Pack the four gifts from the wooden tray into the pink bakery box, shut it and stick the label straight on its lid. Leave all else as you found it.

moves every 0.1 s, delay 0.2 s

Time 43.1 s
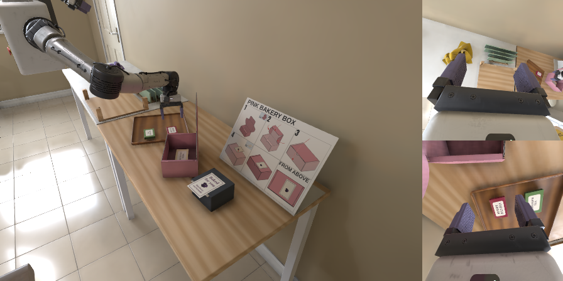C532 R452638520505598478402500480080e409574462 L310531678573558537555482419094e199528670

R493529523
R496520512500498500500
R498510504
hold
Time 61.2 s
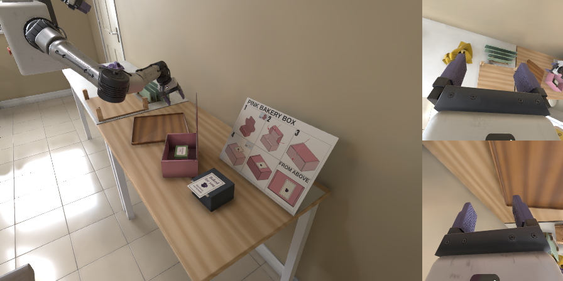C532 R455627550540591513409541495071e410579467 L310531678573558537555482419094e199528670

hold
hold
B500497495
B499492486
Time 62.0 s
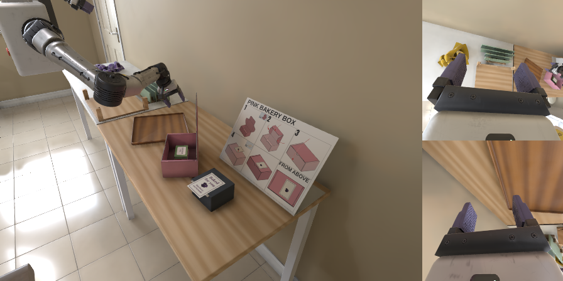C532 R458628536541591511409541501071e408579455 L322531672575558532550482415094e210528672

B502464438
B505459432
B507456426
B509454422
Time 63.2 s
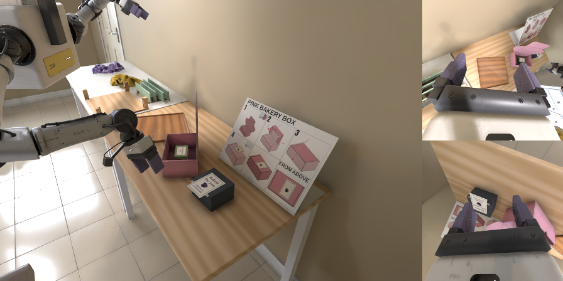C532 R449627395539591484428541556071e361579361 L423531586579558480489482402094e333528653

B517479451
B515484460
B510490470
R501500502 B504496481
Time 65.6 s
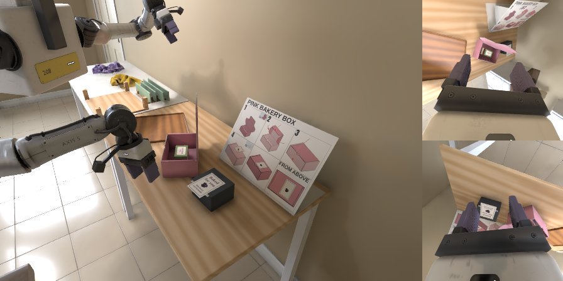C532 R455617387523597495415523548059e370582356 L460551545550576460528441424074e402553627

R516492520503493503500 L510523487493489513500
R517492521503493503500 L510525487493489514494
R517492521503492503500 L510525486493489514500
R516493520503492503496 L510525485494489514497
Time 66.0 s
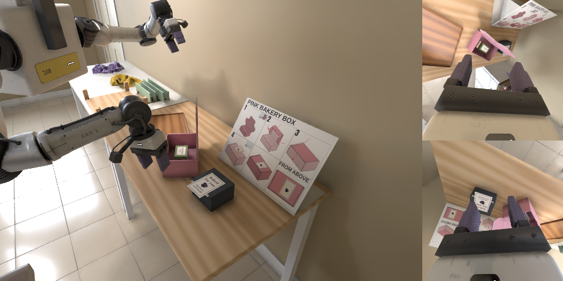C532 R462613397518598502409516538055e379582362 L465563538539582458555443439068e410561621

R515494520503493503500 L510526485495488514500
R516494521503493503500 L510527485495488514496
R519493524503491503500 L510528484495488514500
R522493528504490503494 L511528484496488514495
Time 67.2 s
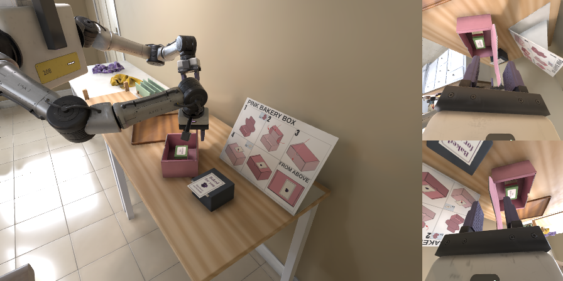C532 R487613431499597526400499498041e409576395 L480600517509590458598485489042e425583596

L510530484500491510500
R500500499500500500500 L507520489500494506500
R500500500 L504509495500497502500
L501503499500499501497
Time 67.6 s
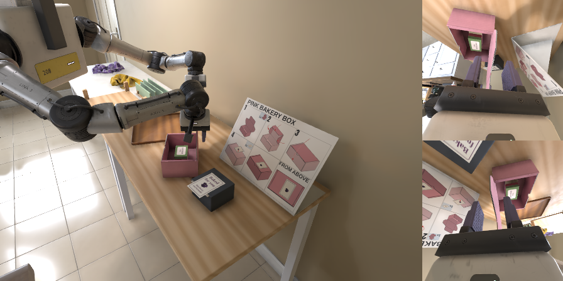C532 R487613431499597526400500497041e410576396 L484613510502591458600499502042e428589587

hold
hold
hold
hold
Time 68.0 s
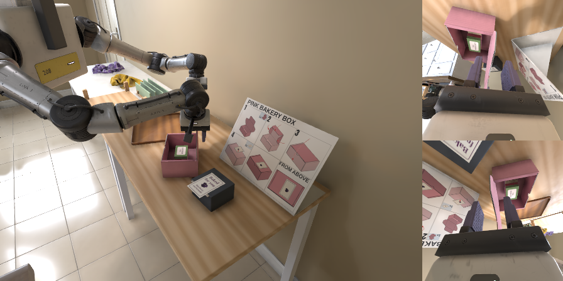C532 R487613432499597526400500497041e410576396 L484614510501591458600500503039e428589586

hold
hold
R499500500
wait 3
R500508503500499500493 L501507497500500500495
R500516505500499501483 L501515493500500500485
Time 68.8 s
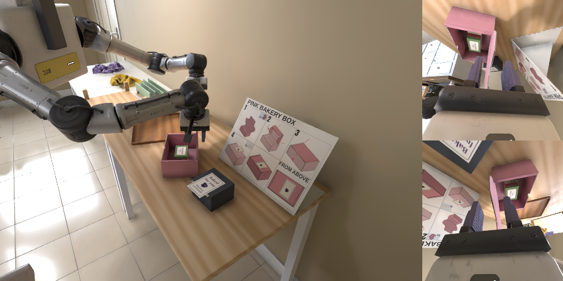C532 R487613432499597526400500497041e409576396 L484614510501591458600500503039e428589586

R500523507 L500521490
R500523506500500500479 L500522490500500501481
R500520506 L500519491
R499514503 L500513494
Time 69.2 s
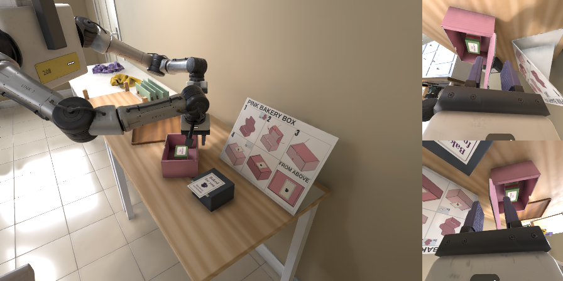C532 R487620434498597526400499496031e409580399 L485620507501591458600501503028e428593583

R500507502 L500507497
hold
hold
R500500500500500500480 L500500500500500499480
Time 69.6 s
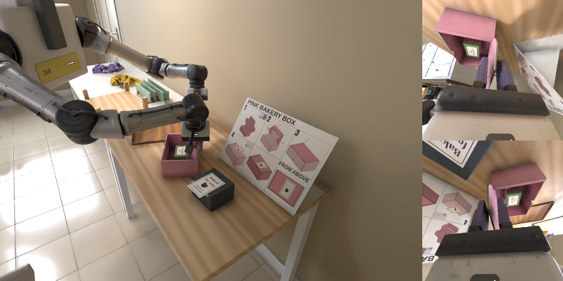C532 R487626435498597526400499496020e409581400 L485625504500591458600501503020e428594582

hold
L500500500500500500500
hold
hold
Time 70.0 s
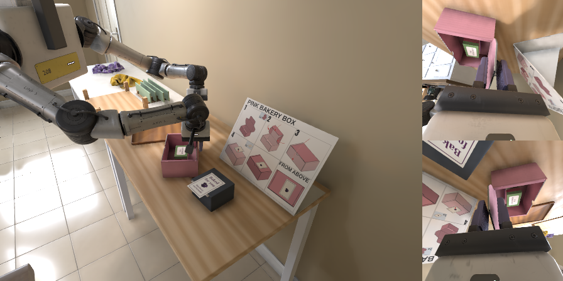C532 R487626435498597526400499496020e409581400 L485625504501591458600500503020e427594582

hold
hold
hold
hold
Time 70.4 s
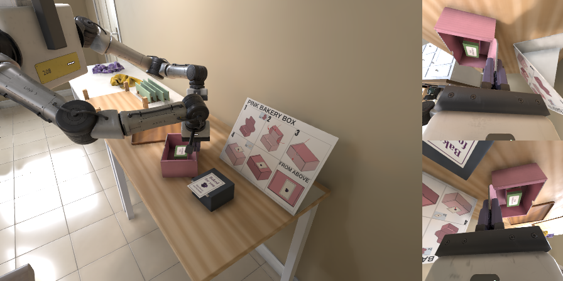C532 R487626435498597526400499496003e409581400 L485625504501591458600501503003e427594582

hold
R498499500500505500500 L498500500500495500500
R496499500500510500500 L496500500500490500500
R494500500500514500500 L494500499500485500500
R493500501500517500500e491506487 L494500499500483500500
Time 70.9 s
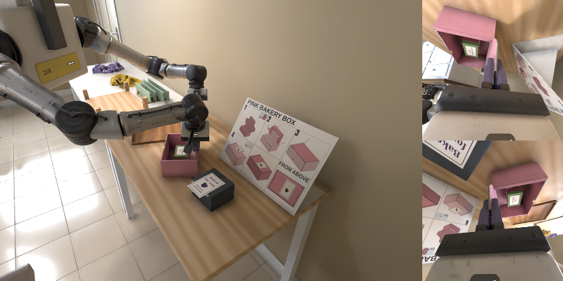C532 R486625435500597526400500503002e408582399 L484625504504591458599500510002e426595583

R493500501500519500500 L494500498500481500500
R493500502500520500500 L494500497500481500500
R493500502500520500500 L494500497500481500500
R493500503500519500500 L494500497500481501500
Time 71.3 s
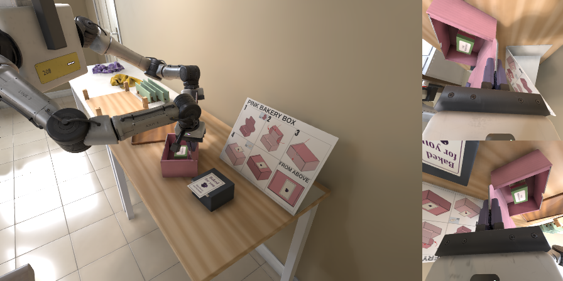C532 R483626435508597525404500530002e404586394 L482625504515591461593500536002e424597584

R494500503500519501500 L494500496500481501500
R494500504500519501500 L494500496500481500500
R494500504500519500500 L494500495500481500500
R494500504500519500500 L495500495500481500500
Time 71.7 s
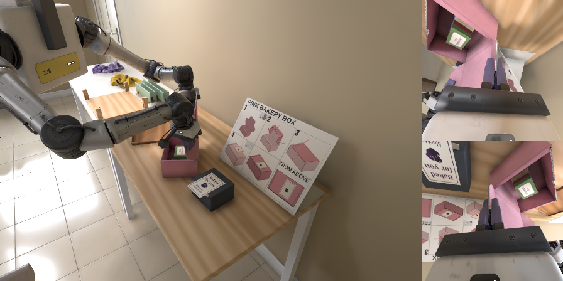C532 R480626437515597521419500558002e401589392 L479625502527591467577500564002e421601583

R495500505500519500500 L496500495500481500500
R495500506500519500500 L496500495500482500500
R495500506500519500500 L496500495500482501500e500506489
R496500506500519501500 L497500494500481501500e501506487
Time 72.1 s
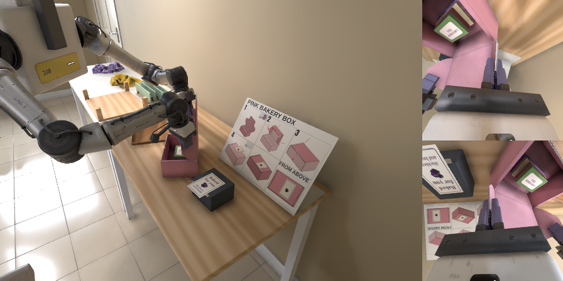C532 R478626439520597517435500576002e398593391 L477625500534590475559500581002e420604580

R497500506500519500500 L497500494500481500500
R497500506500519500500 L497500493500481500500
R497500507500519500500 L497500493500481500500
R498500507500519500500 L499500493500481500500
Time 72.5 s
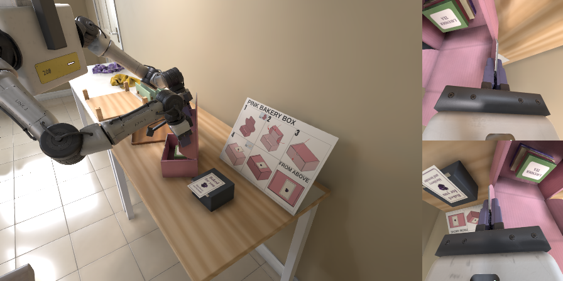C532 R476626442524597511459500591002e397595394 L475625498540591486534500594002e420607573

R498500507500519500500 L499500493500482500500
R498500507500519499500 L498501493500482499500
R495502507501517495500 L496502494499484495500
R492504506501515490500 L492504495499486490500
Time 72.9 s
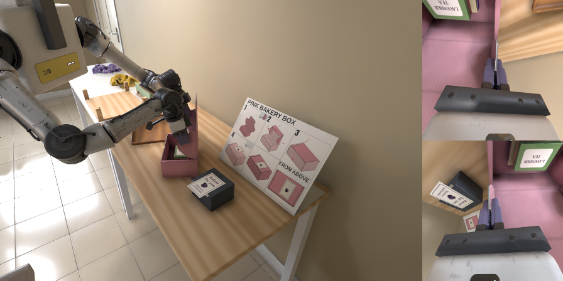C532 R475626444526596503487500599002e397598397 L475625495543590497507500600002e420610565

R490507504501512487500 L490506496499488487500
R489508503502508485500 L489507496499491486500
R489509501501502484500 L489509498500497484500
R488510499500498483500 L488510500501502483500e487506516
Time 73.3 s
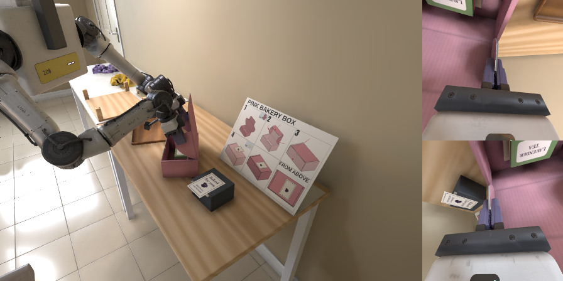C532 R472628446543590499505499600002e390605396 L471627493558581505489501599002e415615563

R489511498499495482500 L488511502502505482500
R490512498498494482500e472511483 L489512502503506482500
R491513497498494482500e473510485 L490513502504506483500
R492512498498495483514 L491512501504505484500
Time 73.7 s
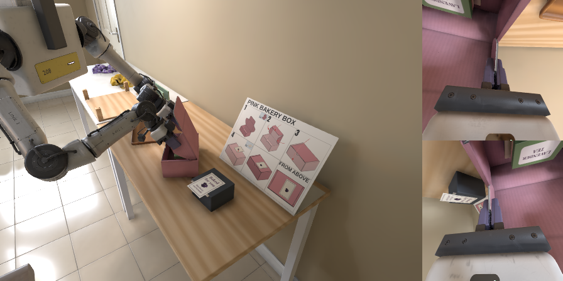C532 R467632446565576501499499600002e379611389 L467632494578563503495501600002e410617570

R494507499499497490500 L494508501502503490500
R497503500
R500500500500500500500
hold
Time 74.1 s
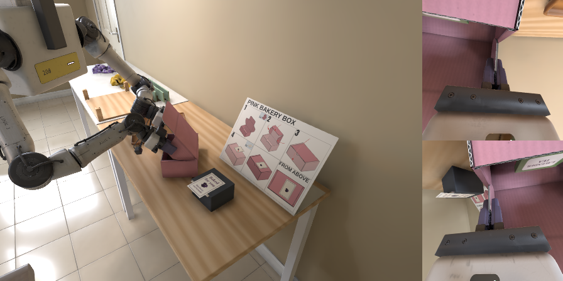C532 R465636445577564504494502600003e371614386 L464635494587549501500498600002e406619573

hold
hold
R501500500
hold
hold
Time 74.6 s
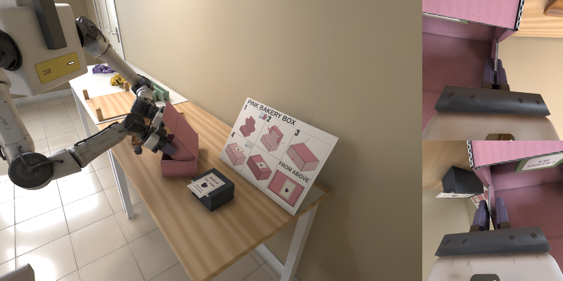C532 R465636445577564503494502600016e371614387 L464635494587550501500498600002e406619573

hold
R492493499500500500504
R484486499499499500509
R477480502496497501500
R475476506493495501511
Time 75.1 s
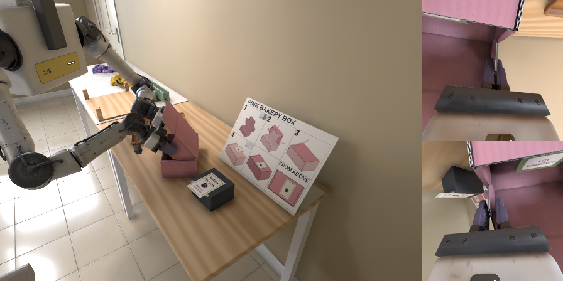C532 R463634445577564503494502600016e370614385 L464635494587550501500498600002e406619573

R478476510490492502500
R482479512488489503505
R486482514486488503500e517486496
R487483514486487502500
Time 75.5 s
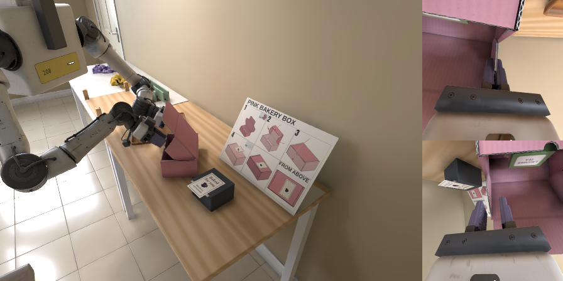C532 R453624448575566503485513598029e372611382 L464635494587550501500498600002e406619573

R488484514486487502500
R488485514487487503503
R490485514487487503500
R492485513487487503500
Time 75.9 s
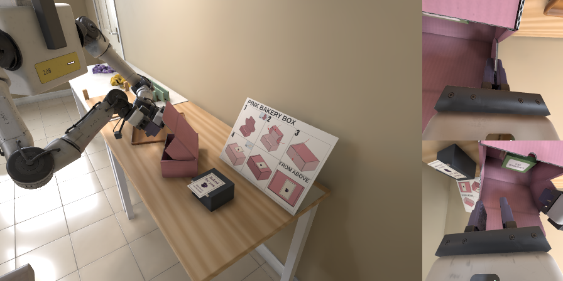C532 R447617454572569503466532589032e379605382 L464635494587550501500498600002e406618573

R493485514487487503500
R495485514487487503503
R498486514488487503500
R500486513488487503500
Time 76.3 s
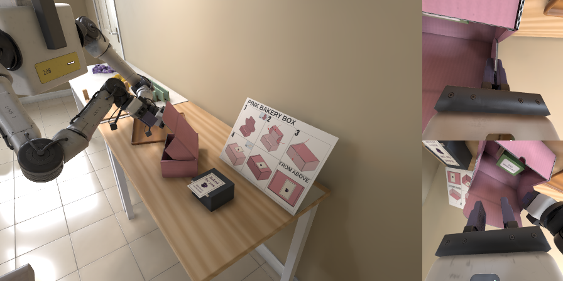C532 R444611460569573503449545573035e388599385 L464635494587550501500498600002e406618573

R502487513488487503500
R504487513488486503500
R505489513488486503500
R507490512488486503503
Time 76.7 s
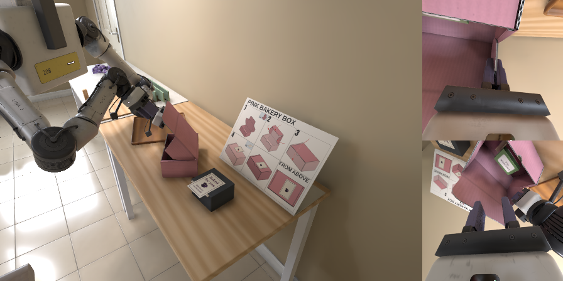C532 R444605465565576502434554552035e397592388 L464635494587550501500498600002e406618573

R508491512489486502500
R508492511489486502504
R509494511489485503500
R510496510489486503505
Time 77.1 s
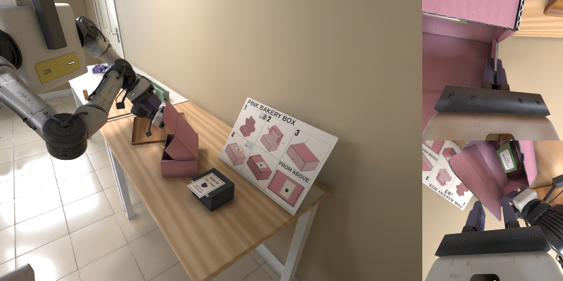C532 R447601471562579502424559527035e404585392 L464635494587550501500498600002e406618573

R509497509490487503500
R508497508492489502500
R505498504496494501500
hold
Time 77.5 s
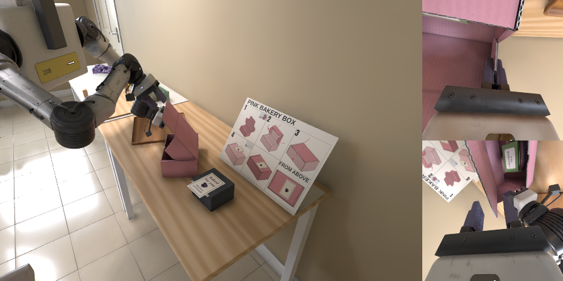C532 R451599475558582502418558502040e409578396 L464635494587550501500498600002e406618573

hold
R504506500500500500494
R509512500500501500485
R511516501e500502502
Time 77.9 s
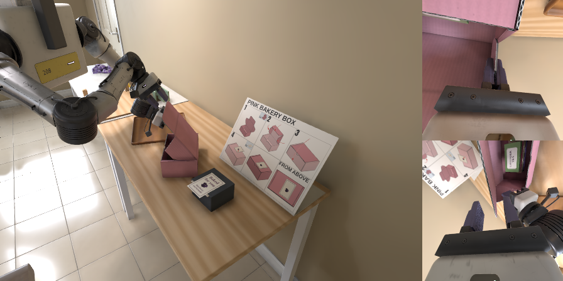C532 R452599475557582502418557498040e409578396 L464635494587550501500498600002e406618573

R511516501500500500480e500503502
R510513500
R507511500
hold
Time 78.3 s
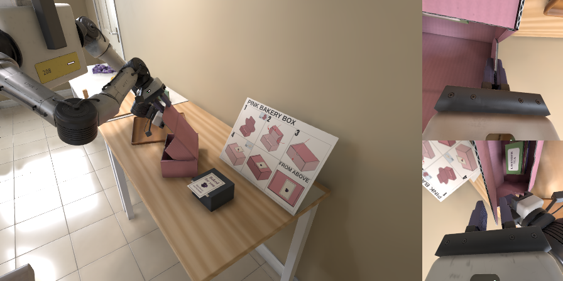C532 R456606476557582501418557498020e409580397 L464635494587550501500498600002e406619573

hold
R500500499
R500500499500500500480
hold
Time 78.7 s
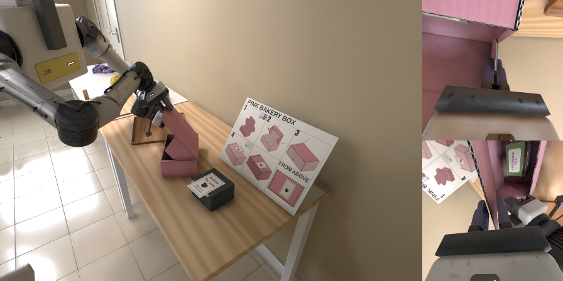C532 R458608476557582502418557498020e408580397 L464635494587550501500498600002e406619573

hold
hold
hold
hold
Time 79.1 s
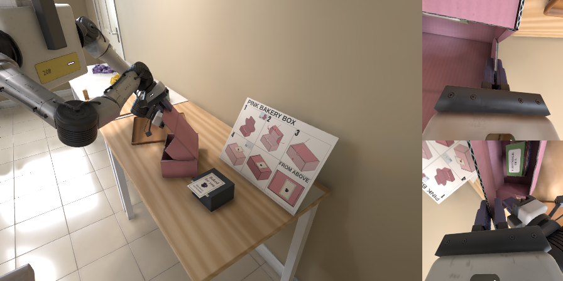C532 R458608476557582502418557498003e408580397 L464635494587550501500498600002e406619573

hold
hold
L500501500500500500514
hold
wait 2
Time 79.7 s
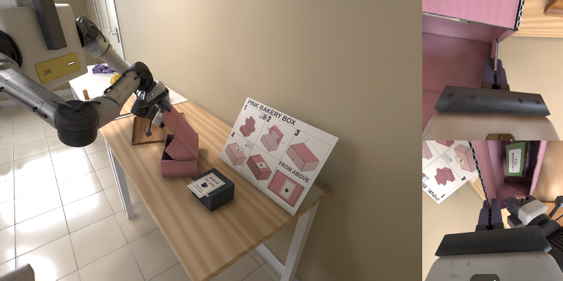C532 R458608476557582502418557498002e408580397 L464635494587550501500498600008e406619573

hold
hold
L496497500500500500504
L487492500
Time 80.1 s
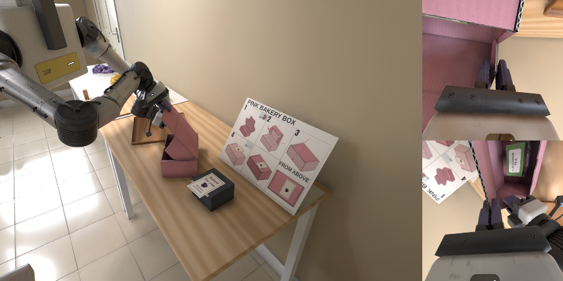C532 R458608476557582502418557498002e408580397 L464635494587550501500498600016e406619573

L480484505501502501507
L477477515503506504500e501490521
L487474525505510506505e507480534
L504476532506513508500e511470542
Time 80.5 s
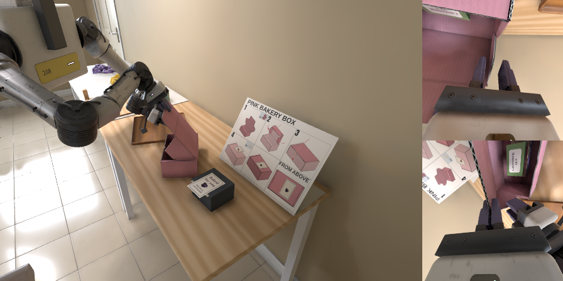C532 R458608475557582502418557498002e408580397 L457629497585552499504497600027e406618577

L520482530506515509505e513464542
L529487524506516509500e514462536
R499501500500500498500 L534492516505516508504e515466526
R498502500500500494500 L536497508505516507500e516471516
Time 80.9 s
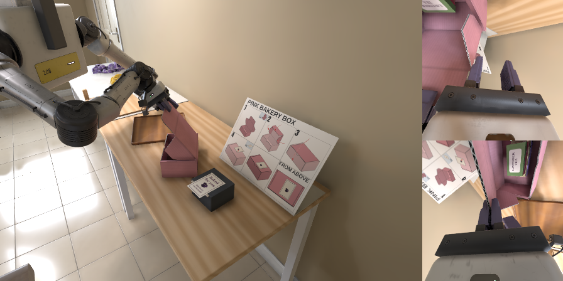C532 R458607476557582501418557498002e408580397 L463621508577563487525489596037e411604594

R496504500500500489500 L535501500504517507503
R495506500500500485500 L534504493504517507500
R494507500500500483500 L531507488504517506504
R495507500500500482500 L528509484503517506500
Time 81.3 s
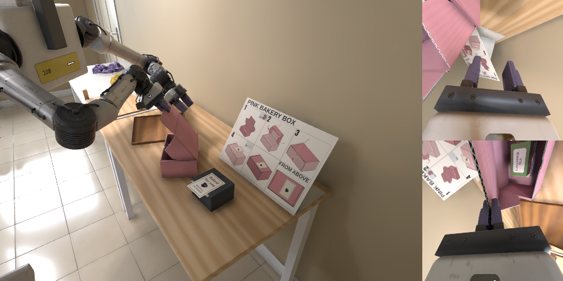C532 R456609476569572501428569498002e406583395 L478621509565571474549487586044e418593597

R496507500500500482500 L525510482503518505503
R496508500500500482500 L522510480502518505500
R497508500500500482500 L519511478502518505503
R497508500500500482500 L517512478501518504500
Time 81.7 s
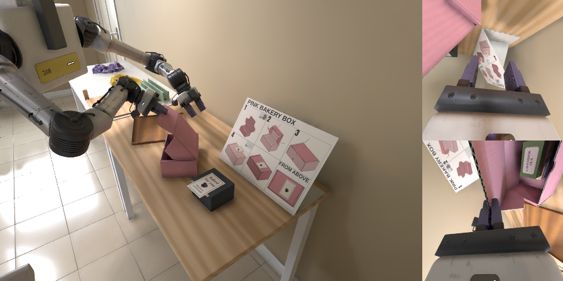C532 R454611476585552502448585499002e403588394 L489625502550578462571489570051e425590590

R498508500500500481500 L515512478501519504504
R498508500500500481500e493511500 L513513478501519504500
R498508500500500482500e494510501 L512513477500518503500
R499508500500500482500e493511503 L510514477499518503500
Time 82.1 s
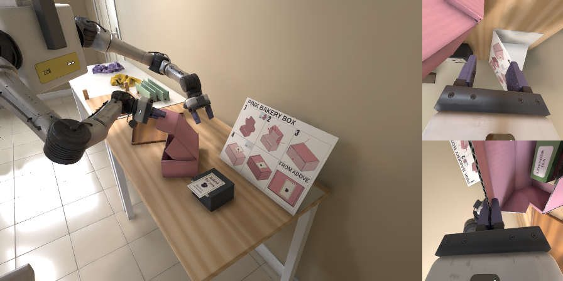C532 R453615476596528502472596499002e399594394 L495630492533581452588493548058e432588580

R499508500500500482500e493511504 L507514479498519502505
R500508499500500482500e494511505 L505515481498519502500
R500508499500500482500e495511507 L503517482498518502500
R501508500500500482500e496510509 L502520482497517502500
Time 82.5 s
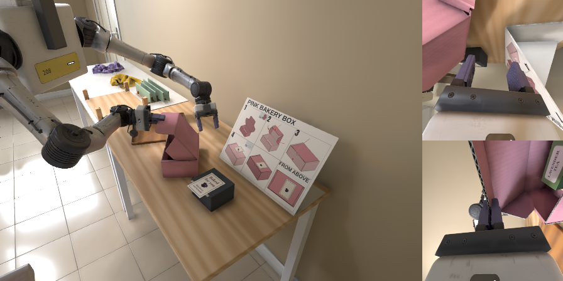C532 R452618476600502502498600500002e396599396 L499637483515581443597497522063e436589568

R501508500500500482500e497509511 L500524486497514501500
R502508500500500482500e498509512 L498529493499508500500
R502508500500500482500e499509513 L497529498500503500503
R502508500500500482500e499509515 L495523499
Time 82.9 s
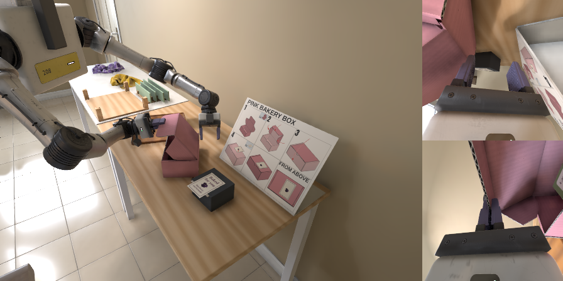C532 R453621476597476502524597501002e395603400 L499647477502579439600500503063e437593556

R502506500500500487516e500506513 L496513500
R501503500500500494500
L498503500
hold
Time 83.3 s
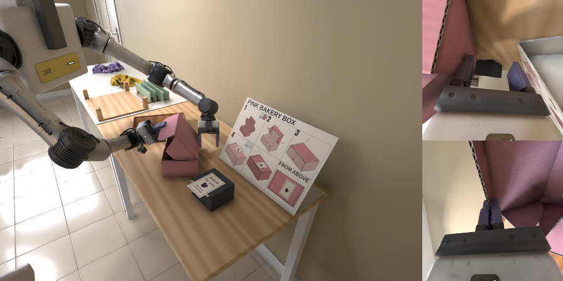C532 R454624476591458502542591501002e394605404 L498653477501579438600500502066e435595554

hold
L499501500
hold
hold
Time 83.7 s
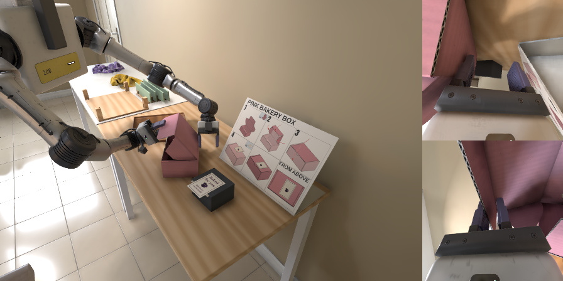C532 R454624476591458502542591501019e395605404 L498653477501579439600500502066e435595554

R499502500500500503500
R498506500500500508500
R498508500500500512503
R498508500500500513500
R499507500500500513505
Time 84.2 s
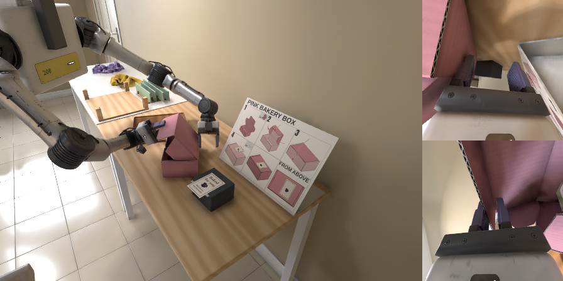C532 R453626476595470502530595501019e394605403 L498653477501579439600500502066e435595554

R500507500499500514500
R500507500499500514504
R500506500500500515500e502496494
R500506500500500516500e502495494
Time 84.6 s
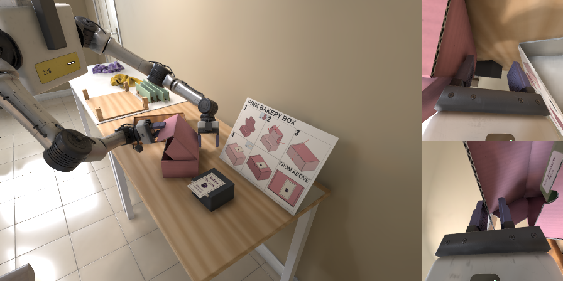C532 R453628476599486503514599500027e393605400 L498653477501579439600500502066e435595554

R500506500500500516500e502495495
R500506500500500516506e502495496
R500506500499500516500e503495496
R500505500499500516503e503494497
